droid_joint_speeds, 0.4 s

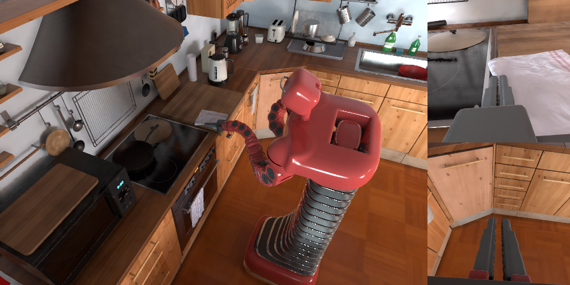R joints 82 15 -30 33 -65 -34 145, 183 -741 1047, 4 -81 -59, -100 -6 0, 8. L joints -37 17 -12 13 -75 -19 62, 719 -248 940, 97 -2 -26, -1 -100 3, 2. Torso joints 608. Camera 11 1071 2206, 32 -64 -69, -91 -42 -3

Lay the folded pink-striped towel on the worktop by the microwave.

[0.01, 0.00, 0.00, 0.00, 0.00, 0.00, 0.00, 0.89, 0.19, -0.18, -0.04, 0.21, 0.15, 0.05, -0.54, 1.00, 0.000]
